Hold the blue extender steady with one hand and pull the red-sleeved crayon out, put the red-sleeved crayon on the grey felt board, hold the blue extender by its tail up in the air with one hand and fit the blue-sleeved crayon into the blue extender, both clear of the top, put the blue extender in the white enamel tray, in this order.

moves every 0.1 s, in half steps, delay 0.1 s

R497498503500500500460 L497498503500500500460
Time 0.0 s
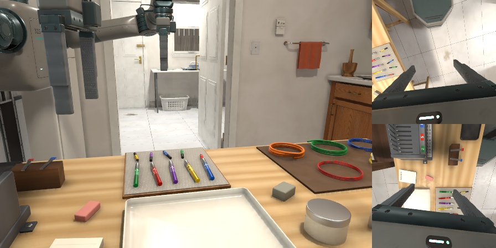C514 R456522363500600500494500600128e373453343 L481514499500600500494500600128e454465578

R508506512500490500460 L498504492492504502460
R528520529499476498460 L499514475480508504460
R543532546498462499460 L499524463471512507460
R551536554499456498460 L501526460467514508462
R552538556499454498475 L500526458465514508500
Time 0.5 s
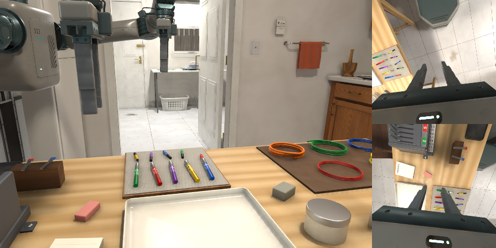C514 R461526368500600499478501598035e378450345 L481517494497599489499511599042e455470580

R553538553499454498500 L500524456465514508500
R553538551499454496500 L499524454465516508500
R553536553501456496500 L499524454465516508500
R551536554501456498500 L498524457465514508500
R551536554501456498500 L498524457465514508500
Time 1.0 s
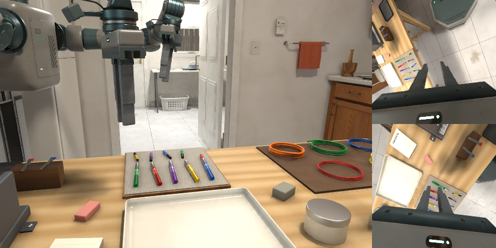C514 R474535379501600499446501584023e394443352 L482523484487592464509537592042e455483582

R553538553499454496500 L498522459463514509500
R553538553499454496500 L498522459463514509500
R553538553499454496500 L498520459465514508500
R551536554499456498500 L498522459465514508500
R553536553501456498500 L498520457465514508500
